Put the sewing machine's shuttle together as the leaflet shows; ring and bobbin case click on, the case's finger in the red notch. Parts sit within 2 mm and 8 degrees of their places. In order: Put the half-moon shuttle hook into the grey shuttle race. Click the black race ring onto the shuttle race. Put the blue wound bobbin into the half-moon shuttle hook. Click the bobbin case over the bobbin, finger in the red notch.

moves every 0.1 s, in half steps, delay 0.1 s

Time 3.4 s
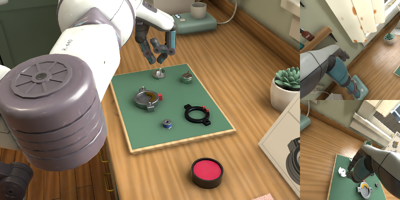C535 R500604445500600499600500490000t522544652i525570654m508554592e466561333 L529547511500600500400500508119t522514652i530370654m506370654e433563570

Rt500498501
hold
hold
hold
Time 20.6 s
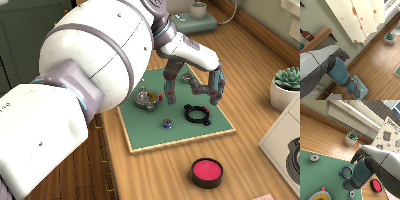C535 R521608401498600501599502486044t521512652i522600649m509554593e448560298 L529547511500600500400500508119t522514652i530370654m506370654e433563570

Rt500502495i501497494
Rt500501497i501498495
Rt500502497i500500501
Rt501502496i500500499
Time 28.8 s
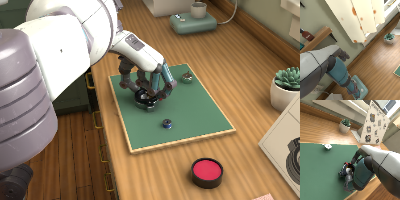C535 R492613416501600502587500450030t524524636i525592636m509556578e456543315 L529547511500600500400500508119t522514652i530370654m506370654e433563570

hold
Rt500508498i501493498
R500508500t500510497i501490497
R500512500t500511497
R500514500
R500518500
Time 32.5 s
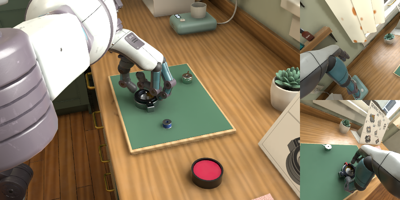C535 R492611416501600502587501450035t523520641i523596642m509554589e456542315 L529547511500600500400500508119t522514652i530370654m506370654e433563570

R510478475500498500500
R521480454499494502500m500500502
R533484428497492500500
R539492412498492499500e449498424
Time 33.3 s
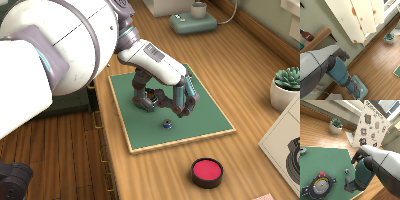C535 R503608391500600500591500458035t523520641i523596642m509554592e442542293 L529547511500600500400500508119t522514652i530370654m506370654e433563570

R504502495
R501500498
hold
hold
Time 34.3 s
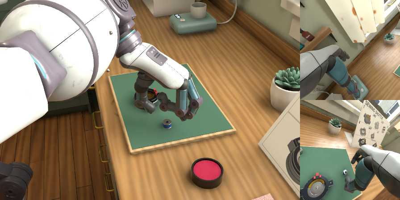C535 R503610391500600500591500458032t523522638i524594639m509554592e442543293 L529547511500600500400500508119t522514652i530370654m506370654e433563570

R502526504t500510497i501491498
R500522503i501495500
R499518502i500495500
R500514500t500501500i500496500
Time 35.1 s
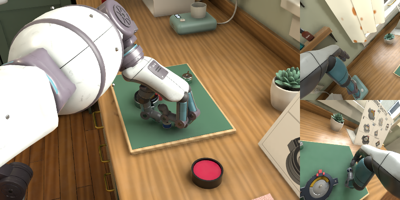C535 R504617392500600500591500458013t524534633i526581635m509554592e443547294 L529547511500600500400500508119t522514652i530370654m506370654e433562570

Rt500501500i500501500m500500501
Ri500502500m500500501
Rt500500501
Rt500501500i500498500
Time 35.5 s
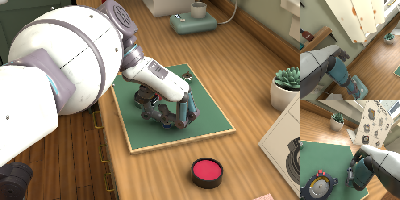C535 R504617391500600500591500458012t524535633i526581635m509554593e443547294 L529547511500600500400500508119t522514652i530370654m506370654e433563570

Rt500504500i500496500
Rt500505500i500496500
Ri500496500
Ri500496500
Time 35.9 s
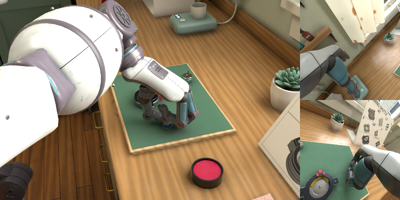C535 R504617391500600500591500458005t524540633i526576635m509554593e443547294 L529547511500600500400500508119t522514652i530370654m506370654e433563570

Rt500502500i500496500
Rt500499500i500498500
Rt500501499i500499499m500500499
Rt501503498i501497498m500500496
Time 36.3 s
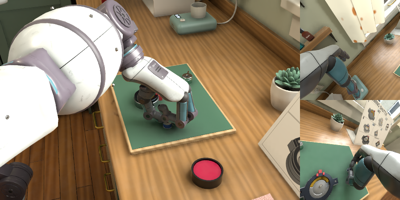C535 R504617391500600500591500458004t524540633i527574635m509554593e443547294 L529547511500600500400500508119t522514652i530370654m506370654e433563570

R500496500i500498499
R500490500t501504499i501496499m500500496
R500482500t500505498m500500496
R500474500i501495498m500500496
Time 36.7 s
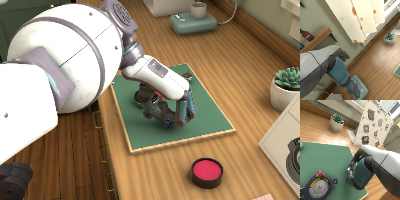C535 R504615391500600500591500458003t524540633i527574635m509555587e443546294 L529547511500600500400500508119t522514652i530370654m506370654e433563570

R500468500t501506497i501494497m500500496
R500468500t501507497i501493497m500500496
R500472500m500500496
R500480500e496482499
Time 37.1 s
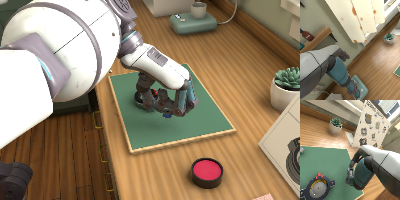C535 R504608391500600500591500458003t524540633i527574636m509555582e442543294 L529547511500600500400500508119t522514652i530370654m506370654e433562570

R500488500m500501497
hold
hold
R500502500
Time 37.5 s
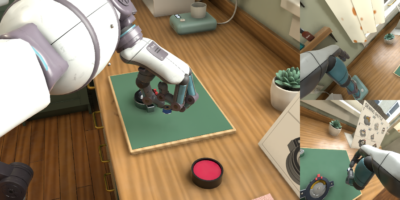C535 R504607391500600500591500458004t524540633i527574636m509556579e442541294 L529547511500600500400500508119t522514652i530370654m506370654e433563570

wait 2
R478494524500520500500
R451490551503542500500
R429494577503560500500
R418504586501568498500e574492623
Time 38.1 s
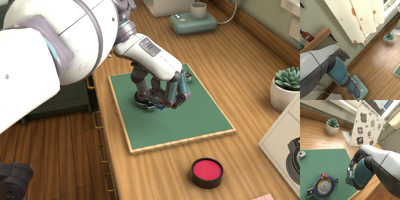C535 R497605398501600502580501440004t524540633i527574636m509556579e450540306 L529547511500600500400500508119t522514652i530370654m506370654e433563570

R436508567498552499500e553480603
R465506539497530500500e527468569
R485504514499514502500e509476531
Re501488508
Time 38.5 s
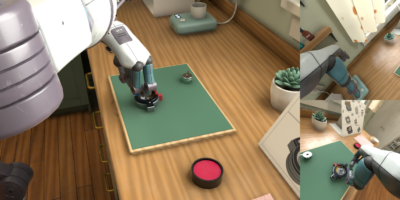C535 R485607411503600502556500417004t524540633i527574636m509556579e458535322 L529547512500600500400500508119t522514652i530370654m506370654e433563570

hold
R500498500
hold
hold
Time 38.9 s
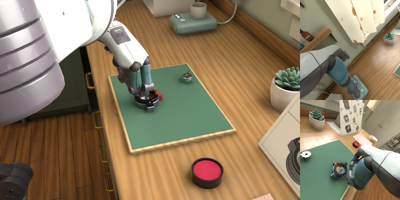C535 R485607411503600502555500417004t524540633i527574636m509556579e458535322 L529547511500600500400500508119t522514652i530370654m506370654e433563570

R500500500
hold
hold
hold
R506500505e501494506
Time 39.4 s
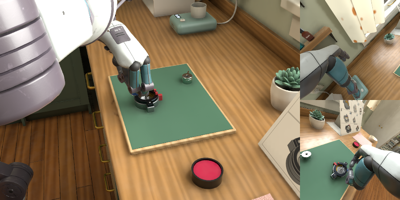C535 R485607411503600502555500417004t524540633i527574636m509556579e458535322 L529547511500600500400500508119t522514652i530370654m506370654e433563570

R512500511e501480516
R518500516e499464522
R523502519e499458529
R521502518e498462523
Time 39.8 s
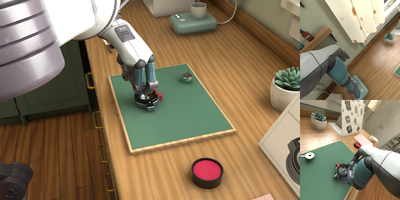C535 R489607414503600502555500417004t524540633i527574636m509556579e458528326 L529547511500600500400500508119t522514652i530370654m506370654e433563570

R515502513e499474519
R510500507e497476515
R505502504e495478506
R502502501e494476505
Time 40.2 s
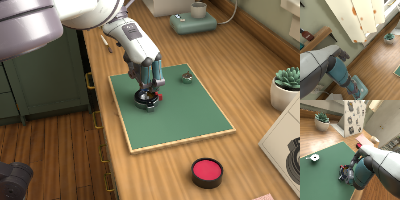C535 R492607416503600502555500417004t524540633i527574636m509556579e457523330 L529547511500600500400500508119t522514652i530370654m506370654e433563570

R500502500e492474507
Re495484504
R499500502
hold
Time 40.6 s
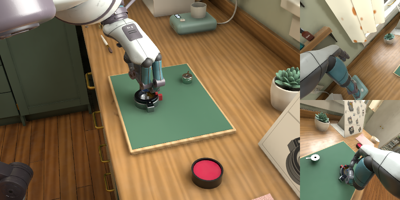C535 R491608416503600502555500417004t524540633i527574636m509556579e456519331 L529547511500600500400500508119t522514652i530370654m506370654e433563570

hold
hold
R501502498
R501504496
R501506496
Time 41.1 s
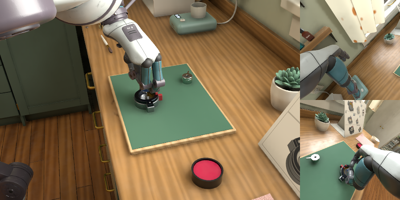C535 R492608416503600502555500417004t524540633i527574636m509556579e456520331 L529547511500600500400500508119t522514652i530370654m506370654e433563570

R500504497
R500504497
hold
R500504500
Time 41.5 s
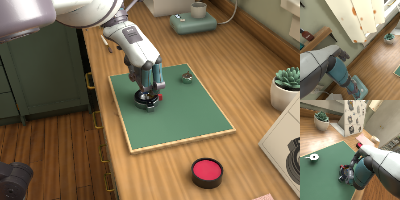C535 R492609415503600502555500417004t524540633i527574636m509556579e456520331 L529547511500600500400500508119t522514652i530370654m506370654e433563570

R500504500
R500504500
R500506500
R500508500
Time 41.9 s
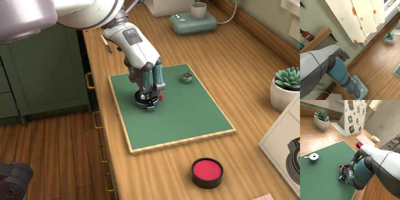C535 R492610415503600502555500417004t524540633i527574636m509556579e457521331 L529547511500600500400500508119t522514652i530370654m506370654e433563570

R500508500
R500508500t501507498i501492496
R500508500
R500506500
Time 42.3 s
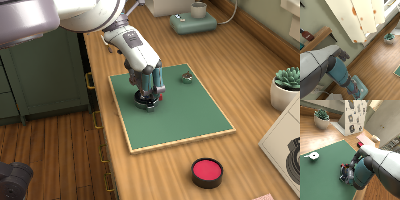C535 R492612415503600502555500417004t524540634i527573635m509556579e457522331 L529547511500600500400500508119t522514652i530370654m506370654e433563570

R500506500
R500506500
hold
R499502502
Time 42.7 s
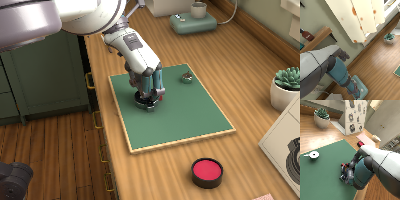C535 R492613415503600502555500417004t524540634i527573635m509556579e457522331 L529547511500600500400500508119t522514652i530370654m506370654e433563570

hold
R500502500
hold
Rt501506497i501495497
Rt500502499i500498499
Rt500499500i500501500
hold
Rt500498500i500501500
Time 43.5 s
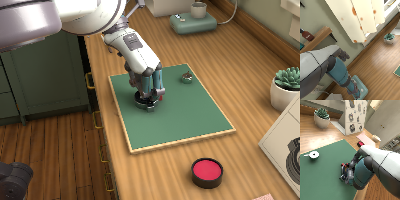C535 R492613415503600502555500417004t524539634i527573635m509556579e457523331 L529547511500600500400500508119t522514652i530370654m506370654e433563570

Ri500502500
Rt500495500i499504500
Rt500491501i499510500m500499504
Rt500489501i498513501m500499508
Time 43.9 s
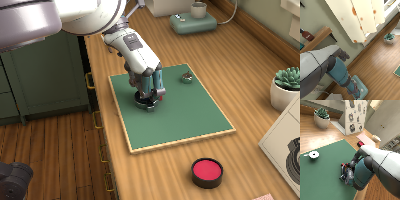C535 R492613415503600502555500417011t524535633i526578635m509555580e457523331 L529547511500600500400500508119t522514652i530370654m506370654e433563570

Rt500491500i499511500m500498509
Ri499507501m500500508
R500498500t500499500i500502501m500500506
R500492500t500501499i500500501
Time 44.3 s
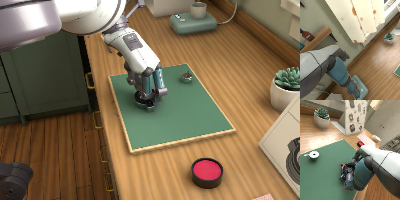C535 R491613415503600502555500417023t524527633i525588635m509554591e457522331 L529547511500600500400500508119t522514652i530370654m506370654e433563570

R500486500t500505499i500496499m500500499
R503480502500496500500t500507498i501493497m500500496
R519476514500486500500t500500501i500499500m500500501
R541476532499470502500t500499501
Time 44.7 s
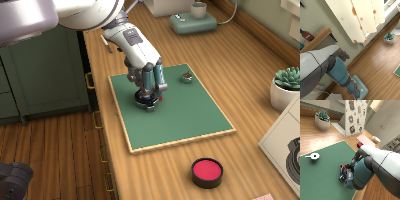C535 R493609416503600502559500419015t524533632i526583634m509554590e456521331 L529547511500600500400500508119t522514652i530370654m506370654e433563570

R570482556499450502500t500499500i500499501m500500502e503490517
R591488572499436502500t499500500i500500501m500501501
R591500572500436500500t500501500i500499500
R580512563500442500500i500501500
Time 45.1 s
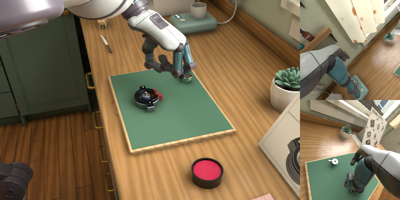C535 R510606430499600500587501451017t524531633i526584635m509554593e458521336 L529547511500600500400500508119t522514652i530370654m506370654e433563570

R555512543501460498500
R531506522502478497500
R510502510502490497500
hold
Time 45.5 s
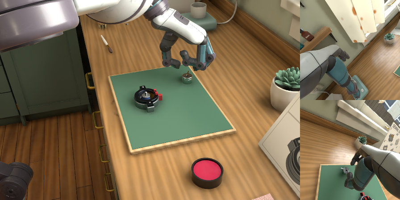C535 R519608436499600499595500470017t524532633i526584635m509555593e460524337 L529547511500600500400500508119t522514652i530370654m506370654e433563570

hold
hold
hold
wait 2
R503508502
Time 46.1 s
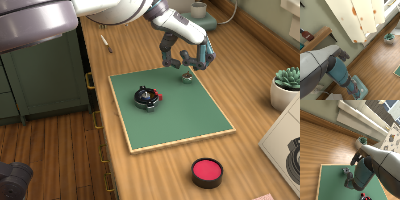C535 R518608436500600500595500470017t524532633i526584635m509555593e460524337 L529547511500600500400500508119t522514652i530370654m506370654e433563570

R508518503
R508522503
R505522504
R503520502501500498500
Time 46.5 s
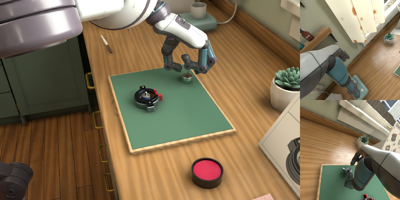C535 R520612437500600500595500470017t524532633i526584635m509555593e461527338 L529547511500600500400500508119t522514652i530370654m506370654e433563570

R502516501
R500512500
R500508500
R500506500
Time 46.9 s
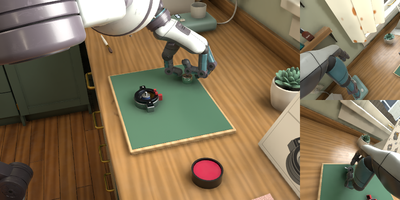C535 R520615437500600500595500470017t524532633i526584635m509555593e462529338 L529547511500600500400500508119t522514652i530370654m506370654e433563570

hold
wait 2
Rt500503500i500497500
Rt500505500i501495500
hold
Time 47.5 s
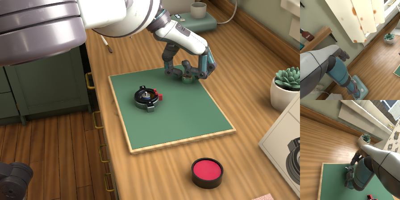C535 R520615437501600500595500470015t524534633i526583635m509555593e462529338 L529547511500600500400500508119t522514652i530370654m506370654e433563570

Ri501495500
Rt500497500i499500500
Rt500500499i500497499m500500499
Rt501504498i501495498m500499496
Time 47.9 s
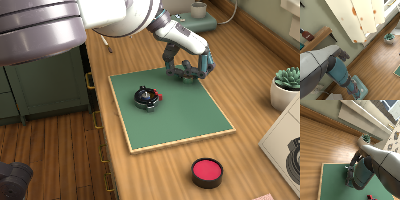C535 R520615437501600500595500470012t524535633i526579635m509555593e462529338 L529547511500600500400500508119t522514652i530370654m506370654e433563570

Rt500506498i501493498
R500498500m500500496
R500494500m500500496
R500486500i501495498m500500496
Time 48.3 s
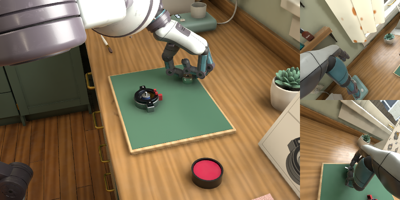C535 R520615437500600500595500470010t524536633i526577635m509554588e462529338 L529547511500600500400500508119t522514652i530370654m506370654e433563570

R500478500t501506498m500500496
R500470500m500500496e493478502
R500466500
R500468500m500500496
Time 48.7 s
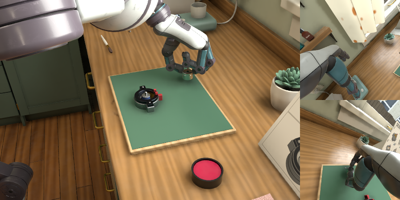C535 R520610437501600500595500470009t524536633i527577635m509554583e460525338 L529547511500600500400500508119t522514652i530370654m506370654e433563570

R500476500
R500484500
Rm500502499
hold
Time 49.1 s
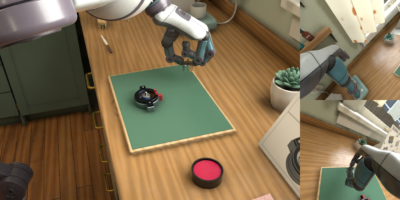C535 R520605437501600500595500470009t524536633i527577635m509554579e460523338 L529547511500600500400500508119t522514652i530370654m506370654e433563570

hold
R487496491500512500500
R468492479500528500500
R449488468502548501500
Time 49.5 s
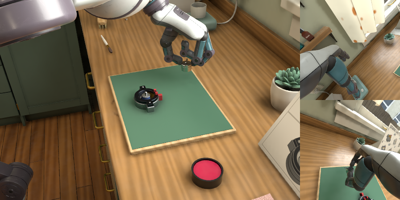C535 R517604435501600501592500460010t524536633i527577635m509556579e459522338 L529547511500600500400500508119t522514652i530370654m506370654e433563570

R433486459500562503500t502508497i501494498
R428490453499568504500t502509496i501493497e493476512
R427496451498572503500t501510496i501491496e497486510
R425502453498572503500t501511495i501490495e500494507
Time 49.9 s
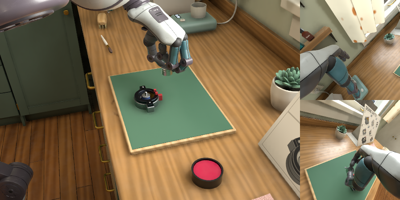C535 R502602425501600503562502421010t524536633i526577635m509556579e458518338 L529547511500600500400500508119t522514652i530370654m506370654e433563570

R425508453499570504500t502513495i502489495e494482508
R433510456499564504500e487466508
R443510463498556503500t502514495i502488495e490476503
R460508476498538503500t502514494
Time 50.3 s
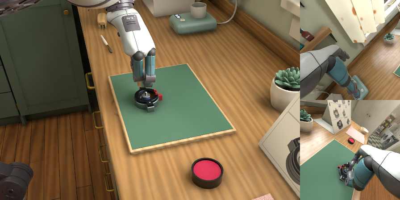C535 R487604416502600504518503402010t524536634i526577635m509556579e456514338 L529547511500600500400500508119t522514652i530370654m506370654e433563570

R479506485498520503500
hold
R498502499499504502500t502512495i502489495
Rt501508497i501493497m500500499
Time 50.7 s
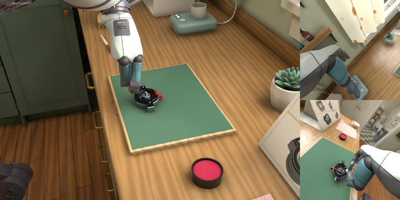C535 R484605414501600503509503400010t524536634i526577635m509556579e456514338 L529547511500600500400500508119t522514652i530370654m506370654e433563570

Rt501506497i501494498
hold
hold
hold
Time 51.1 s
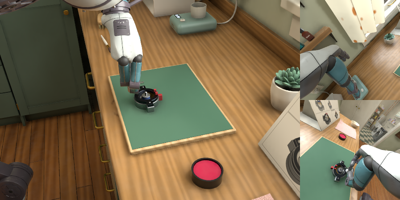C535 R484605414501600503508502400010t524536634i526577636m509556578e456514338 L529547511500600500400500508119t522514652i530370654m506370654e433563570

hold
R507500500502498501500
R514500501
R523502502
R526502504
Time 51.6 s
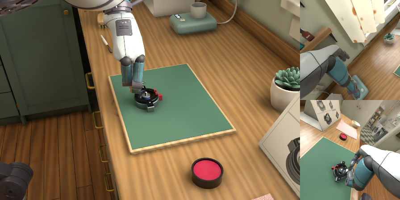C535 R486605414500600503509503400010t524536634i526577636m509556578e457515338 L529547511500600500400500508119t522514652i530370654m506370654e433563570

R524506505
R520508503
R512512501
R506512499
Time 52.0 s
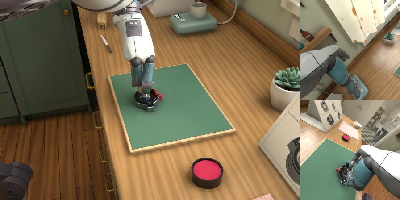C535 R491606415500600503509503400010t524536634i526577636m509556578e458517340 L529547511500600500400500508119t522514652i530370654m506370654e433563570

R503512500
R500510500
hold
hold
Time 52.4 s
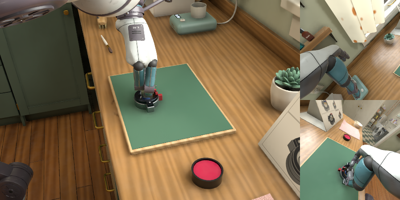C535 R492609415500600503509503400010t524536634i526577636m509556578e458518340 L529547511500600500400500508119t522514652i530370654m506370654e433563570

hold
R500500500
R500502500
R500504500499500502500
R500504500
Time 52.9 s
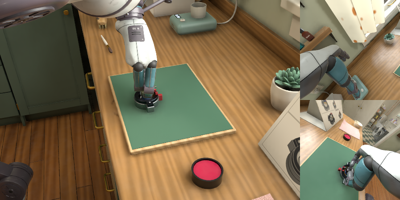C535 R492609415500600503509503400010t524536634i526577636m509556578e459518340 L529547511500600500400500508119t522514652i530370654m506370654e433563570

R500504500
R500504500
hold
R500502500501500498500
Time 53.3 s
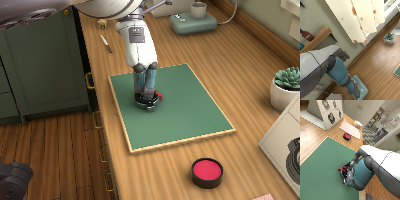C535 R492610415500600503509503400010t524536634i526577636m509556578e459519340 L529547511500600500400500508119t522514652i530370654m506370654e433563570

R500504500
R500504500500500497500
R500504500500500497500
R500502500
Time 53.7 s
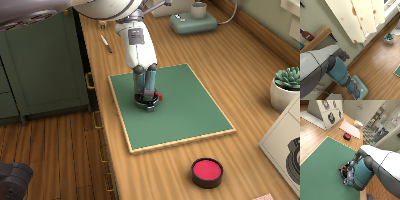C535 R492611415502600503509503400010t524536634i526577636m509556578e459519340 L529547511500600500400500508119t522514652i530370654m506370654e433563570

R500502500
R500504500
R500504500
R500504500
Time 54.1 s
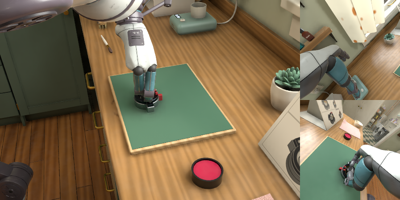C535 R492612415502600503509503400010t524536634i526577636m509556578e459520340 L529547511500600500400500508119t522514652i530370654m506370654e433563570

R500504500500500503500
hold
R500502500499500502500
hold
